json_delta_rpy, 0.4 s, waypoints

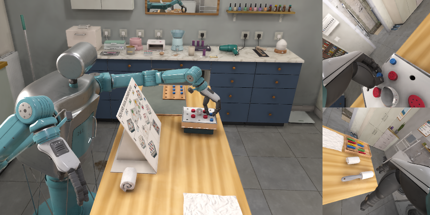R 465 -553 1072, 0 0 -100, 87 -50 0, 96, tips 15 -12 123, 21 106 124, 4 106 125. L 753 283 919, 1 0 -100, -100 -4 -1, 12, tips 16 -32 124, 24 -59 126, 5 -59 125. Base. Camera 836 -1047 1588, -23 87 -44, 97 26 1

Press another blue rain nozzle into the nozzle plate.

{"right": {"position": {"x": 0.6, "y": 0.3, "z": -0.7}, "rotation": {"roll": 0.3, "pitch": 0.0, "yaw": 0.2}}, "left": {"position": {"x": -0.2, "y": 0.0, "z": 12.7}, "rotation": {"roll": 0.2, "pitch": 0.3, "yaw": 0.4}, "grip": 0.21, "thumb": {"thumb_x": 0.0, "thumb_y": 3.8, "thumb_z": 0.0}, "index": {"index_x": -0.5, "index_y": -5.9, "index_z": 0.0}, "middle": {"middle_x": 0.0, "middle_y": -5.8, "middle_z": 0.0}}, "base": {"forward": -0.2, "left": 0.2, "turn_left": 0.0}}
